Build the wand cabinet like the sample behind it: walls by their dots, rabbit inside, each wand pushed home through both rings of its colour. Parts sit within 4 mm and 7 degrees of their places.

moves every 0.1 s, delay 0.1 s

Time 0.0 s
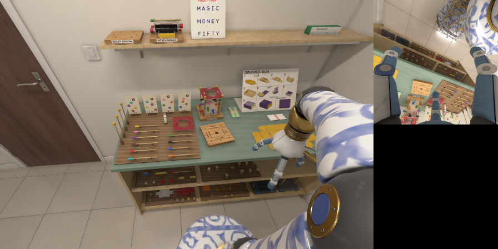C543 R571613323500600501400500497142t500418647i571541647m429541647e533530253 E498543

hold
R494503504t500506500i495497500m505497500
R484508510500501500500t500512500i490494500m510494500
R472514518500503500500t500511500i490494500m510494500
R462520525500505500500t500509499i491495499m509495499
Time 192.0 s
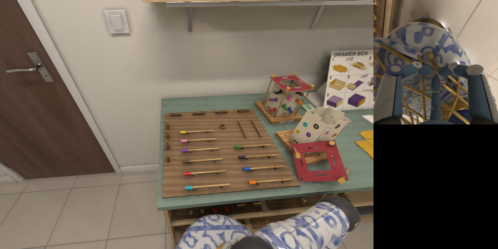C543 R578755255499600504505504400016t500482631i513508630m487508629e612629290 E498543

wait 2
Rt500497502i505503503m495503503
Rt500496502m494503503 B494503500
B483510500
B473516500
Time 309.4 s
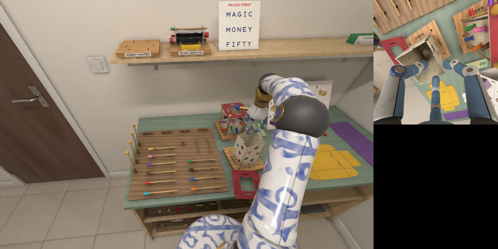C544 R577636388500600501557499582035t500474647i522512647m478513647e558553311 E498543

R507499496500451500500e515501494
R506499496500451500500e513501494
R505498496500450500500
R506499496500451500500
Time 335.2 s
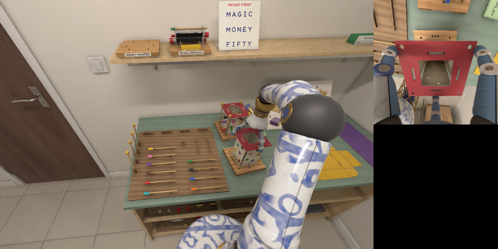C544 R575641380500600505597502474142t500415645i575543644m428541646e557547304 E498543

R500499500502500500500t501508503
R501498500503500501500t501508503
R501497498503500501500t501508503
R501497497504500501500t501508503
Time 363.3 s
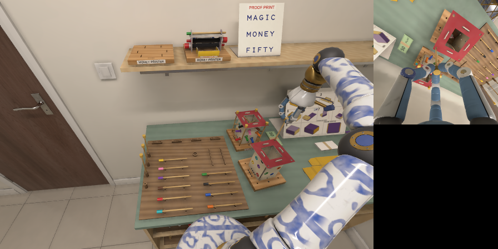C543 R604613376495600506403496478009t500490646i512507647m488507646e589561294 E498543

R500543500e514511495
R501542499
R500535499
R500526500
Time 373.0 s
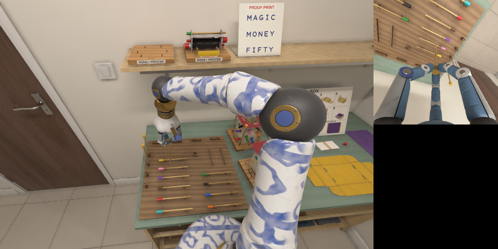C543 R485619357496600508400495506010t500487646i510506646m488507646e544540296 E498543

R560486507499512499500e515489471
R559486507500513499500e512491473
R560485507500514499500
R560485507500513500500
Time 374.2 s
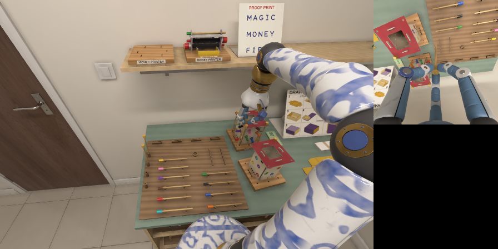C543 R562599366500600509419495558009t500487646i510506646m488507646e560537279 E498543

R550487506500510499500
R536495504501508499500
R520502502501506500500
R508503501t500508496i489494494m510494494
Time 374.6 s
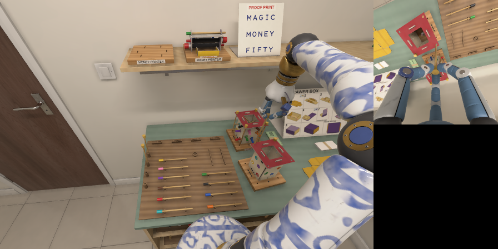C544 R578597368501600509427495568009t500487646i510506646m488507646e565540282 E498543

R502501500500501499500t500506497i491495495m508496496
R499500500
hold
hold
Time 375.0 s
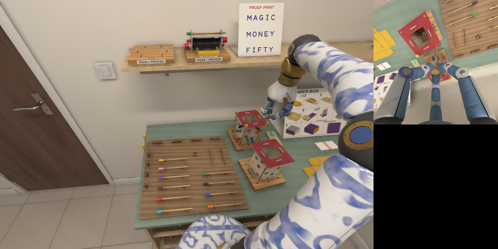C544 R579597368502600509427495568010t500487646i510506646m488507646e565540282 E498543

hold
R497501500
R494503500
R493503501
R494502501
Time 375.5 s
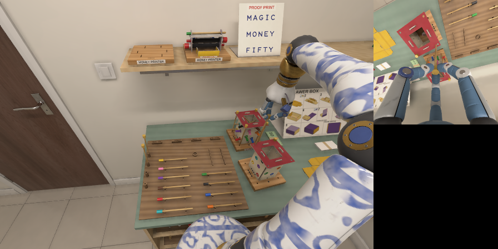C544 R577598368502600509427495568010t500487646i510506646m488507646e565539282 E498543

R496502500
hold
hold
hold
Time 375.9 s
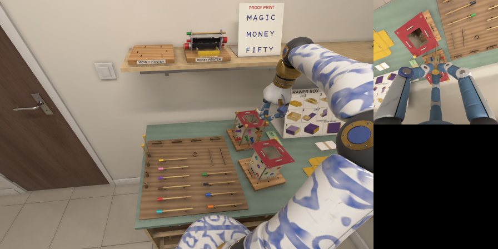C544 R576599368502600509427495568010t500487646i510506646m488507646e564539282 E498543

R500500501
R500501501
R500502500
R500502500
R500502500
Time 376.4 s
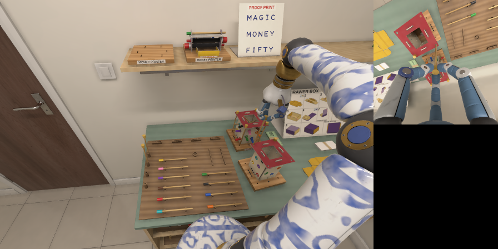C543 R576599368502600509427495568010t500487646i510506646m488507646e564539282 E498543

R500502500
hold
hold
R499507500
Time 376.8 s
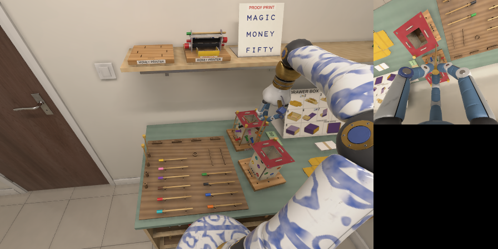C544 R576600368502600509427495568010t500487646i510506646m488507646e564539282 E498543

R499516500500500499500
R499526500e506502500
R500534500
R500540500t500507497m509495495
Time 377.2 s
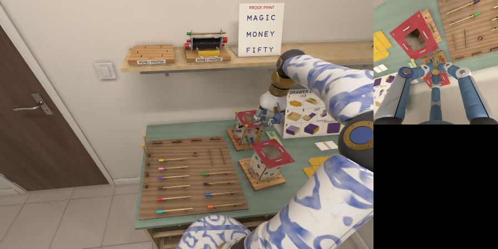C544 R575611368503600509427496569010t500487646i510506646m488507646e566540282 E498543

R500543500t500508496i489494494m510494494
R499543501t500510495i488493493m512493493
R500542500
R500535500
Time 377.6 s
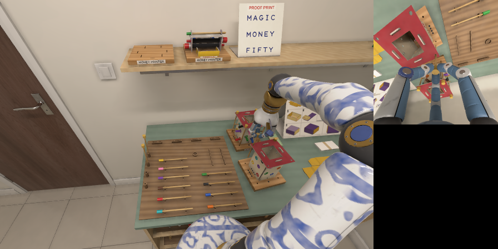C544 R575629369503600509427496569010t500487646i510506646m488507646e570543285 E498543

R500526499
R500514499
Rt500507497i491495496m508496496
hold
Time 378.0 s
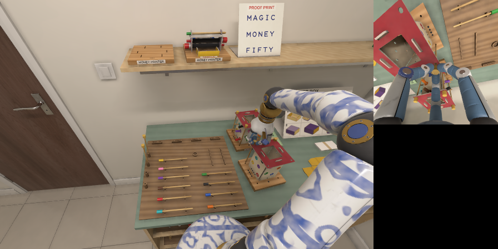C544 R575637368503600509427496569010t500487646i510506646m488507646e571544287 E498543

hold
R500500500i491495495m508495496
R500501501499500501500
R500502501
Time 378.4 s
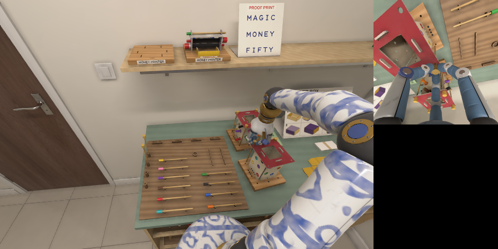C543 R575637369503600509427496569010t500487646i511506647m488507646e572545287 E498543

R501503501
R500503500
R500503500
R500503500
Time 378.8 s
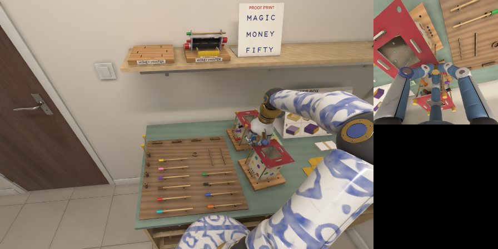C543 R576638369502600508427496569010t500487646i510506647m488507646e572545288 E498543

R500500500t500508496i490494494m509494495
hold
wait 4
R500497500t500507497i491495495m508496496
R500495500
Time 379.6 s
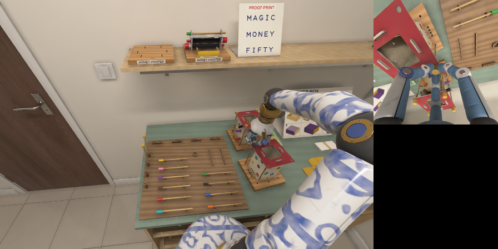C544 R575638369502600508427496569010t500487646i510506646m488507646e572545288 E498543

hold
Rm508495496
hold
hold
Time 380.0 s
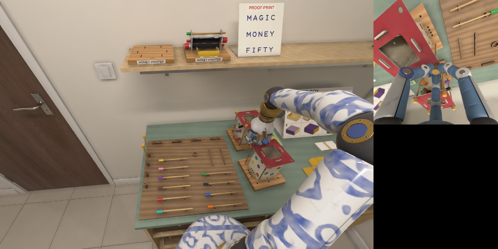C544 R576637369502600508427496569010t500487646i510506647m488507646e572545288 E498543

hold
R500501500499500500500
R500502500498500500500
R500503500
R501503500
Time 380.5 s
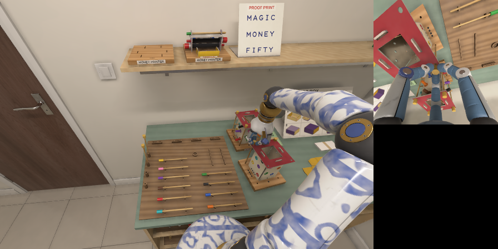C544 R575637369502600507427497569010t500487646i510506647m488507646e572545289 E498543

R501503500
R500504500
R500505500
R500504500
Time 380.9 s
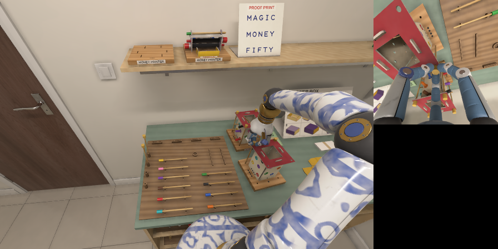C544 R576639369502600507427497569010t500487646i510506647m488507646e573546289 E498543

hold
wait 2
Rt500504498i496497498m504498498
Rt500500501i499500500m501500500
Rt500499500i501500500m499500500
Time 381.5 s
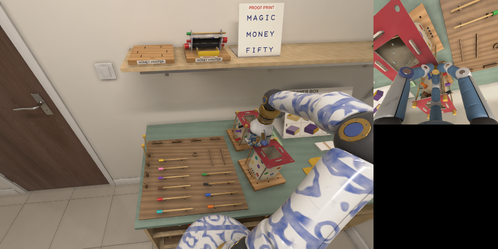C544 R576640369502600507427497569011t500487646i511506647m488507646e573546289 E498543

Rt500498500i501501500m499501500
Rt500498499i502501499m498501499
Rt500497499i502501499m498501499
Rt500492500i508505500m493504500
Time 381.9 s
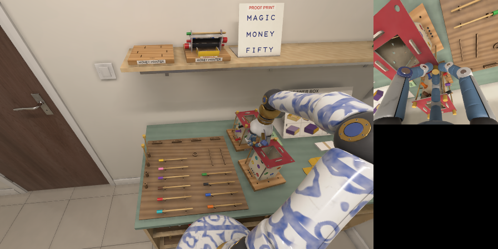C544 R576640369502600507427497569016t500484646i513507646m486509646e573546289 E498543

Rt500490501i510506501m492505501
Rm493504501
Rt500496500i505502500
hold
